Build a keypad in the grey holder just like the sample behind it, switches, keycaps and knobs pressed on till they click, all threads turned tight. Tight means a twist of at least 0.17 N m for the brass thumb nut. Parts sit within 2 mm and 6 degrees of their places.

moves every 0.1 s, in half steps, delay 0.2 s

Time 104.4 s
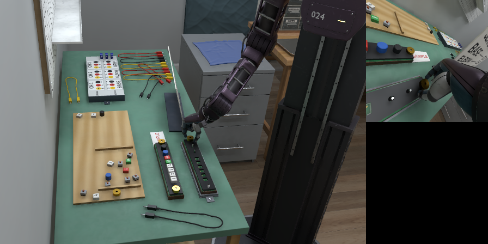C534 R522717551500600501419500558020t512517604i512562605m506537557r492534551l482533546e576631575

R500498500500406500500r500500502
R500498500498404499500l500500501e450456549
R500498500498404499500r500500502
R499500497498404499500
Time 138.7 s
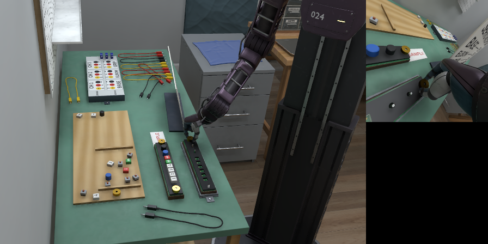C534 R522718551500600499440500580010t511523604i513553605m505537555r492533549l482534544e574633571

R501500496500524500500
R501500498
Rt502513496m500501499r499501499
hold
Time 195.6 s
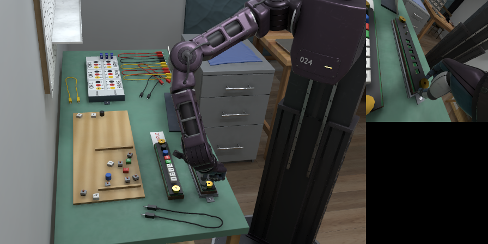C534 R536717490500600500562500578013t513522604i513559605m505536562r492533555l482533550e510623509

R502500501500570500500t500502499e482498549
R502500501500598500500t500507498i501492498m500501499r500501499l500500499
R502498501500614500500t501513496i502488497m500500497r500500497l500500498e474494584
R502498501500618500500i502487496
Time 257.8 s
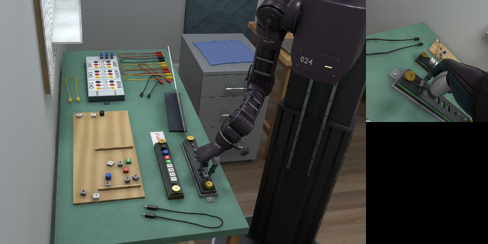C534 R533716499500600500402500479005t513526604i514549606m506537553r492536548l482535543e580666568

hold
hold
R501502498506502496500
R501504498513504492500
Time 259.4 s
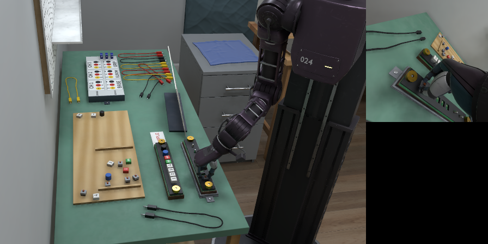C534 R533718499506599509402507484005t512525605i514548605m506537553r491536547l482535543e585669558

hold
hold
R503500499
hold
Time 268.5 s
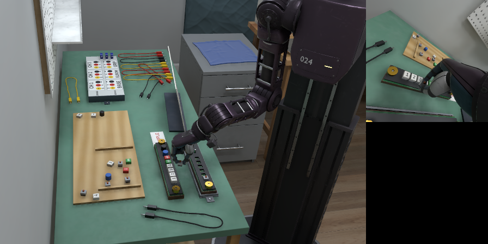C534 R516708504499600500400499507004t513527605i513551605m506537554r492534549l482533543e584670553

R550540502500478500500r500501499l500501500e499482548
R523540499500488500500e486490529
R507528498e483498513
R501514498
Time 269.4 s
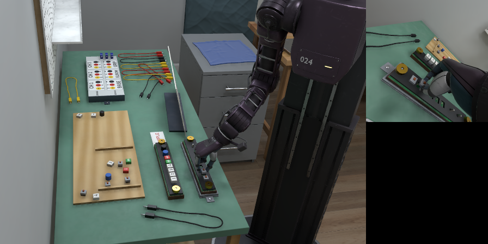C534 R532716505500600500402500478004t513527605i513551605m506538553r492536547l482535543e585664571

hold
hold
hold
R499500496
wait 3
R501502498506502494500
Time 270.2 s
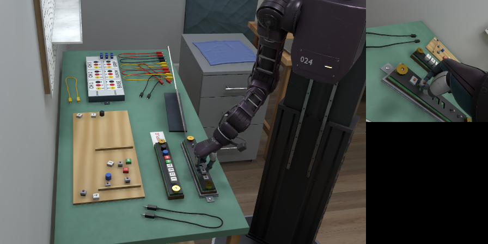C534 R532716505500600500402500478004t513527605i513551605m506538553r492536547l482535543e584664571

R501502496514504490500
R502504494516504489500
R502504494518504489500
R501504496516502490500
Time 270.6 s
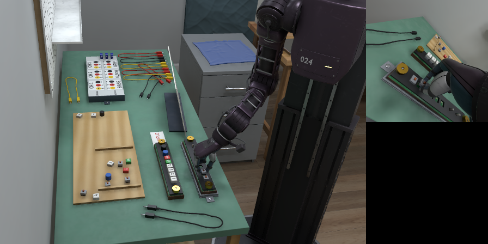C534 R532717505504600506402505480004t513527605i513551605m506538553r492536547l482535543e583665569

R501504496513500494500
R499504496507500498500
R497502495
R498500493497500501500
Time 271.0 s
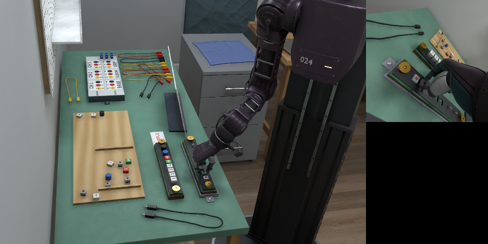C534 R533718505510598516402512482004t513527605i513551605m506538553r492536547l482535543e581667564

R499500496494500504500
R500502500487500508500
R501502503479500512500
R503502503479500512500e513484538
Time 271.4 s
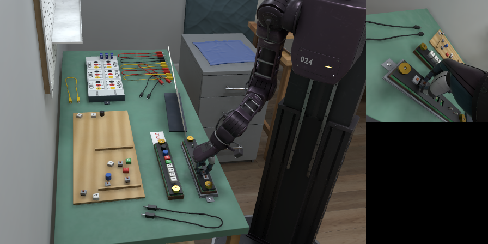C534 R532718504508599513402510482004t512527605i513550605m506538553r492536547l482535543e581668563

R503502503484500510500e502486532
R504502501492500506500
hold
hold
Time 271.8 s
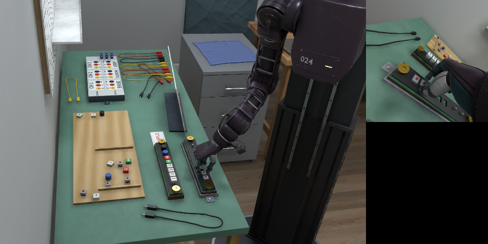C534 R532718505501600500402501481004t513527605i513550605m506538553r492536547l482535543e584665570

hold
Rt501507498i501495498
Rt500499500i500499500
Rt500498500i500502500
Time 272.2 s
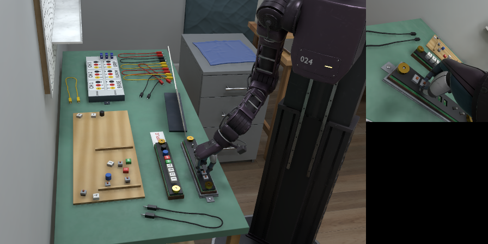C534 R533718505500600500402500481004t513527605i513550605m506538553r492536547l482535543e584665571

Rt500496500i500504500
Rt500491500i500509500m500500502r500500501l500500501
Rt500493500m500499504r500499504l500500503
Rm500500505r500499503l500499503
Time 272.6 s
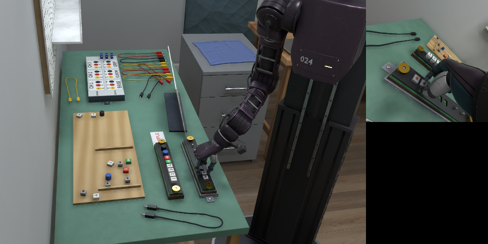C534 R533718505500600500402500481009t513524605i513553605m506538553r492536547l482535543e584665571

Rt500499500m500500505r500499505l501498505
Rm500500505r500499504l501498503
Rm500499504r500499504
R501496498l500500501
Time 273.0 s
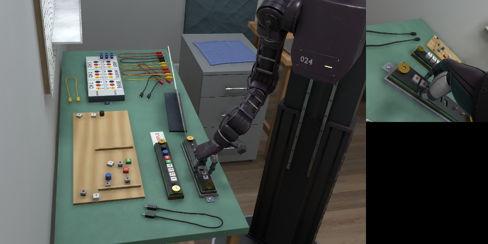C534 R533718505500600500402500481018t512518605i513561606m506537559r492534552l482534547e584665571

R501488498l500500502
R493482496
R482480492
R476484490
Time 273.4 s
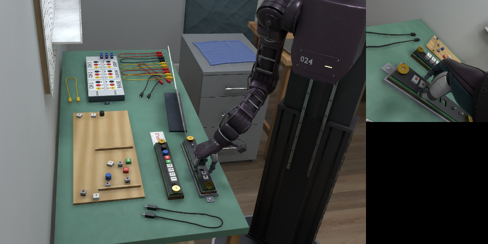C534 R533717505500600500402500481018t512518605i513561606m506536562r492534555l482533549e584664571

R478492491
R486498491
hold
R499504497
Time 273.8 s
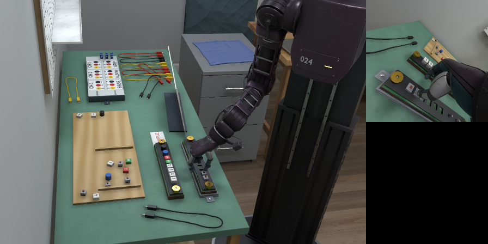C534 R528714503500600500402500481018t512518605i513561606m506536562r492534555l482533550e581665569

R500512500
R501518498e492500504
R501524498e485500506
R500526500t501501500e487500506
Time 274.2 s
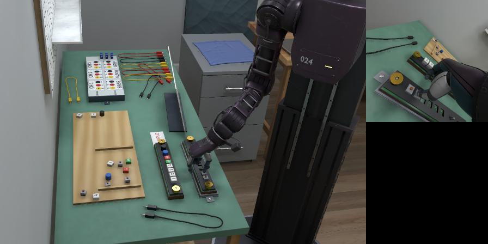C534 R528715503500600500402500481019t512517605i513561606m506536562r492534555l482533550e580666569

Re495500503
R497512501t502501500
R493488502
R469468498501498503500t502502501
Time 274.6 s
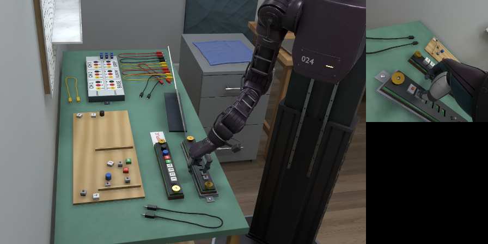C534 R528716503501600500402501481018t512518604i513561606m506536562r492534555l482533550e577666569

R433454493499496502500t501502500
R403462489499494502500t500501500
R384480487499492502500t499500500e403494487
R380494488500492500500t499499500
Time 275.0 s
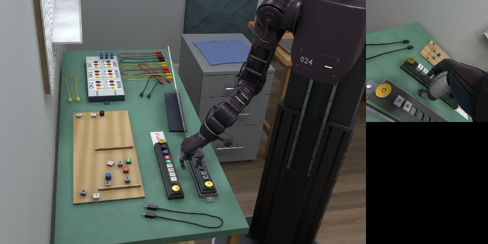C534 R519710502501600500402501479017t513519605i513561606m506536562r492534555l482533550e572666569

R378498487500492500500
R380498488499492502500
R380498488499492502500
R392504489499492502500
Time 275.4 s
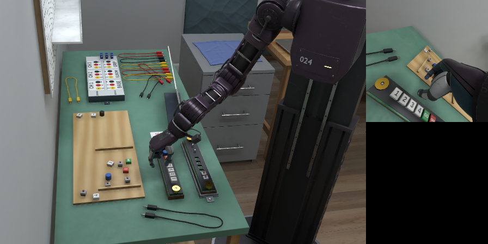C534 R494709499501600500404501474017t513519605i513561606m506536562r492534555l482533550e553664565

R412518492
R443528494
R478532497500498500500
R499526497
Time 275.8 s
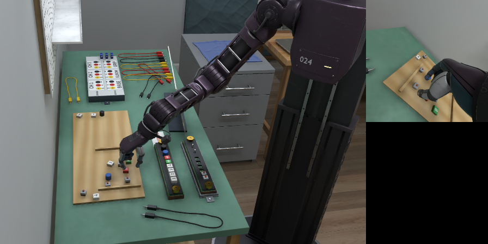C534 R473711497500600500405500470017t513518605i513561606m506536562r492534555l482533550e538660558

R504514499
hold
hold
hold
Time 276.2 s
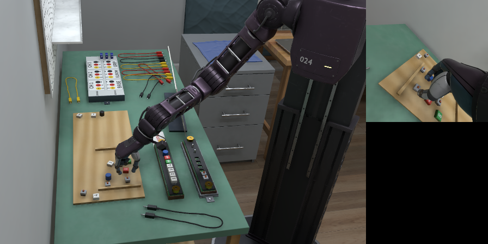C534 R471715497500600500405500469017t513518605i513561606m506536562r492534555l482533550e537660555

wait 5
R502498501
hold
hold
hold
R504518499
R504536499
R504538499
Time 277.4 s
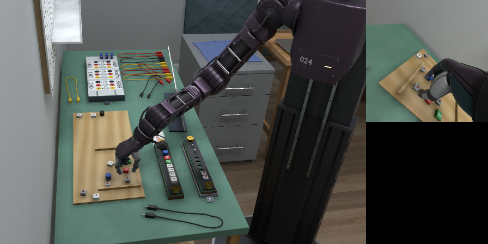C534 R471715497500600500405500469017t513518605i513561606m506536562r492534555l482533550e537660555

R503526499499500502500
R503514499
hold
hold
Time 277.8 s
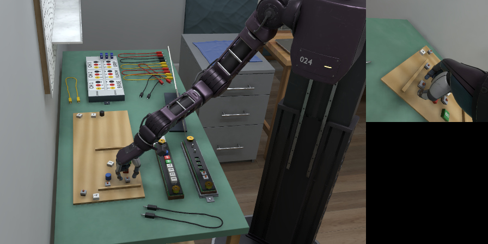C534 R472722497500600500405500469018t513518605i513561606m506536562r492534555l482533550e538661553

Rt500505500i500494500
R502500501
Rt500505500i500494500
Rt500504500i500494500
Rt500504500i500494500
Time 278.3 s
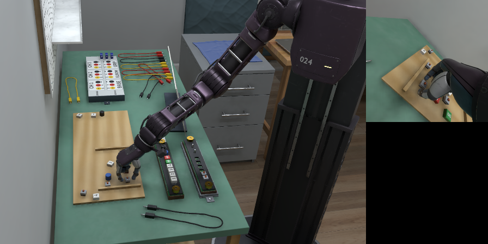C534 R472723497500600500405500469012t513522605i513557606m506536562r492534555l482533550e539661553

Rt500504500i500494500
Rt500505500i501493500
Rt500503499i501495498
Rt501508497i502491496m500500499r500500499l500500498
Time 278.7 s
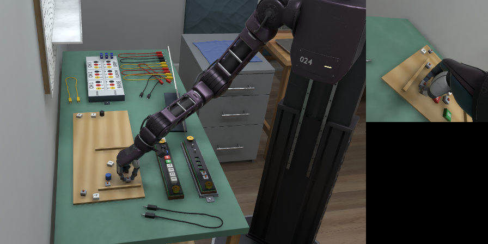C534 R472723497500600500405500469006t513525605i513551606m506536562r492534555l482533550e539661553

Rt501513495i502487494m500500497r500500497
R501496498i501489496l501500498
R503476499m500500497l501500498
R506452500i502489496m500500497r500500498
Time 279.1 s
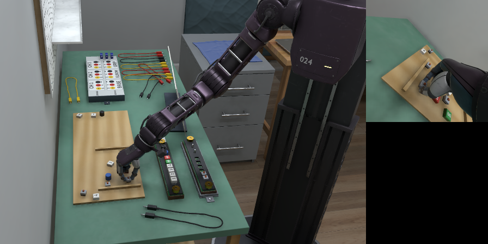C534 R472723497500600500405500469005t513526604i514549605m506536561r492534554l482533549e539661553

R530434506500502500500t501511497i502488496r500500498l500500498
R558430511500504500500e522498549
R587452516500504500500m500500497r500500498l500500498
R605480520500504500500
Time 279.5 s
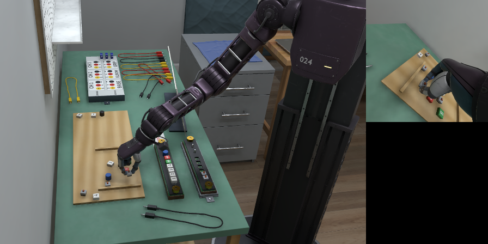C534 R474714497500600500405500469004t513527604i513550605m506536557r492533551l483533547e539661557

R615496521503506499500
R617502522503506499500t502512497m500501498r500501498l500501498
R619502523501506498500
R617502522501506498500
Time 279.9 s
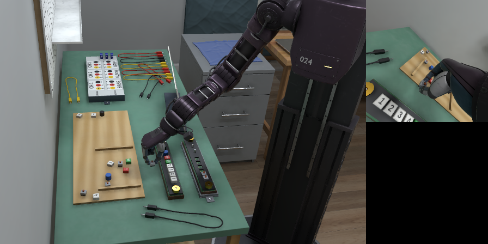C534 R493708502499600500404499473004t512526604i513549605m506536555r492533549l482533545e551663567

R615502521
R613508521500504500500t501512496r499501499l500501499e587490531
R592522516500504500500
R564534511
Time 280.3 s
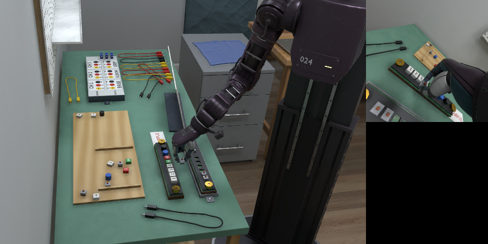C534 R517708507500600500403500476005t513526604i513549605m506538553r492534548l482534543e570664574

R534538505e523494506
R513534500e499498504
R501520498e491500503
hold
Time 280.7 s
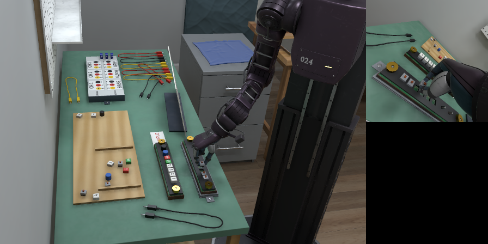C534 R531714510500600500402500478005t513526604i513550606m506538553r491535547l482535543e581662577

hold
hold
hold
hold
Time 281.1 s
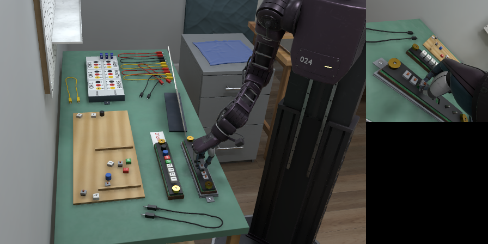C534 R531716510500600500402500478005t513526604i513550606m506538553r491535547l482535543e580662578

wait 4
R499500497
hold
hold
hold
R501502496508502496500
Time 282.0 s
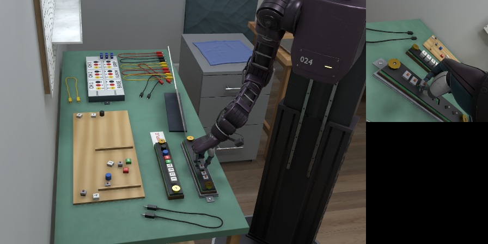C534 R531716510500600500402500478005t513526604i513550606m506538553r491535547l482535543e580662577

R502504494514504490500
R502504494516504489500
R501504496516504489500
R501504496515502492500
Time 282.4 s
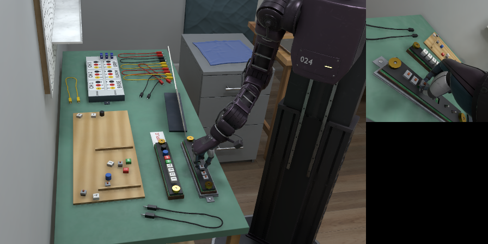C534 R531717510504600506402505480005t513526604i513550606m506538553r491535547l482535543e579663575

R501504496513500494500
R499504496
hold
R499502496499500502500
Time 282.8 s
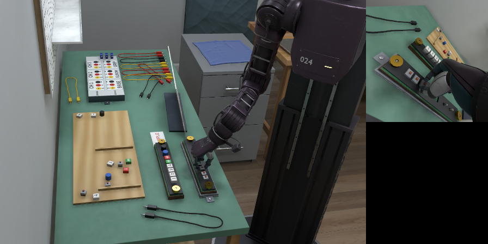C534 R531718510510598515402512482005t513526604i513550606m506538553r491535547l482535543e577665570

R499500496494500504500
R501502498486500510500
R503502503479500512500
R505502504479500512500
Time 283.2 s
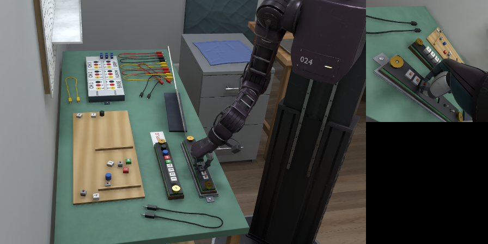C534 R531718509508599513402510481005t512526604i513549605m506538553r491535547l482535543e577666570

R503502503484500510500
R502502501
hold
hold
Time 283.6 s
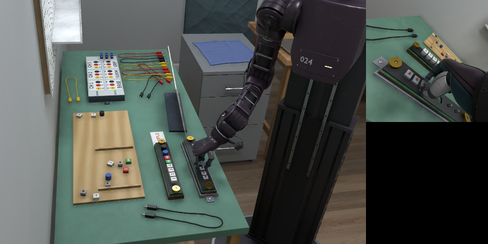C534 R531718510501600500402501481005t512526604i513549605m506538553r491535547l482535543e581663575

Rt501506498i501494498
Rt500501500i500500501
Rt500498500i500502500
Rt500496500i499504500
Rt500491500i499510499m500500502r500500501l500500501
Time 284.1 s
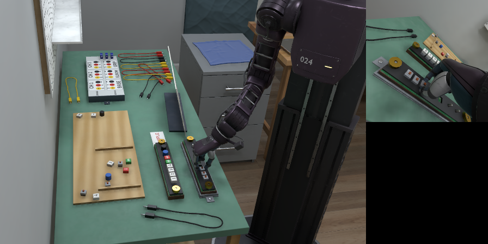C534 R531718510500600500402500481006t512525604i513550606m506538553r491535547l482535543e581663576

Ri499512499m500499504r500499505l500498504
Rt500497500i500511499r500499504l500499503
Ri500503500m499499506l501499505
R503496499i500499500m499500505r500500502
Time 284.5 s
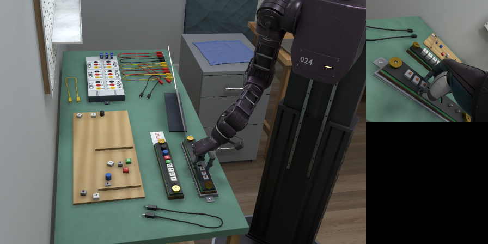C534 R531718510500600500402500481017t512518604i512558605m506537555r491535548l482535544e581663576

R503488499m500500505l501499503
R495482496i500498500m500500502r500500502l500499502
R481480494m500500501r500500502l500500501e478500501
R475486492l500500501e473502498
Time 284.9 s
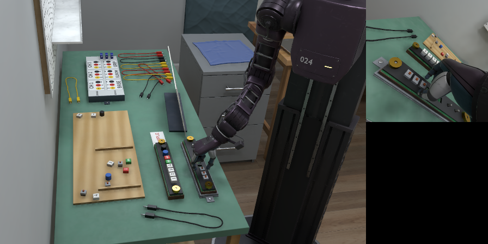C534 R531717510500600500402500481018t512518604i512561605m505536561r492534552l482533548e581662576

R477492492r500500502e478504497
R485498493
hold
R499504497
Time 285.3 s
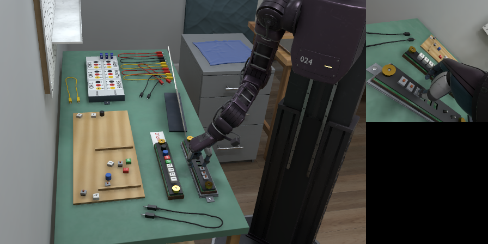C534 R527715509500600500402500481017t512518604i512561605m505536562r492534554l482533550e577663575

R501512498
R501520498
R502526501
R502528501
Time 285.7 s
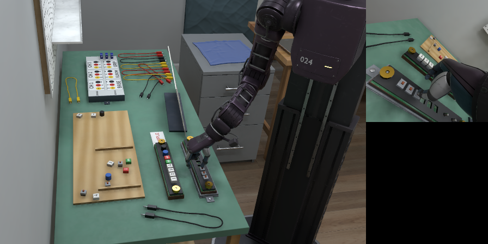C534 R526715508500600500402500481018t512518604i512561605m505536562r492534555l482533550e576663575

Rt502500501
R497514501
R491490501t503499502
R466468493
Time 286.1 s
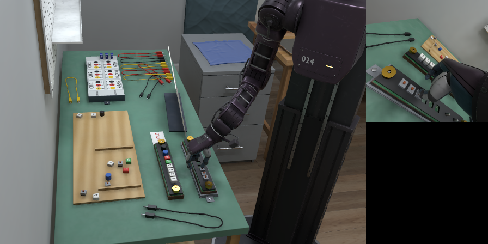C534 R527716508501600500402501481016t511519603i512561605m505536562r492534555l482533550e576664574

R430454481499498504500
R401462474e413502476
R384480470499496502500t499500499
R378494468
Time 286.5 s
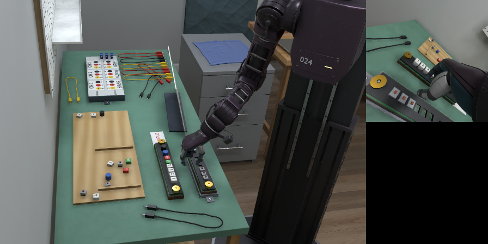C534 R520711506501600500402501480017t513518605i512560605m505536562r492534555l482533550e571664573

R379498466500496500500
R378498468500496500500
R378496468499496502500
R378498468499496502500
